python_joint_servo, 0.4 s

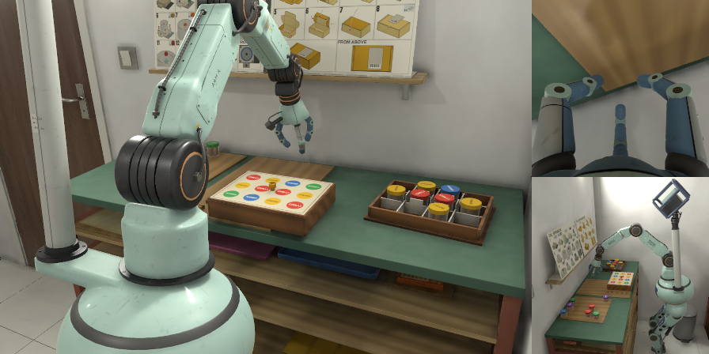R joints -4 35 83 -5 37 -28, 639 40 109, 32 -2 -95, 77 60 24, 56, tips 0 -36 146, 31 18 147, -31 18 146. Torso joints 280. Base. Camera -573 -486 535, 82 44 -37, 45 -89 -5
arm.servo_j([-0.078, 0.610, 1.442, -0.092, 0.640, -0.495])
arm.gripper.move(0.056)
arm.move_thumb(0.000, -0.036, 0.146)
arm.move_index(0.031, 0.018, 0.147)
arm.move_middle(-0.031, 0.018, 0.146)
torso.move(0.280)
base.move(0.000, 0.000, 0.000)

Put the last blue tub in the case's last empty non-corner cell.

arm.servo_j([-0.226, 0.716, 1.285, -0.241, 0.634, -0.372])
arm.move_middle(-0.031, 0.018, 0.147)
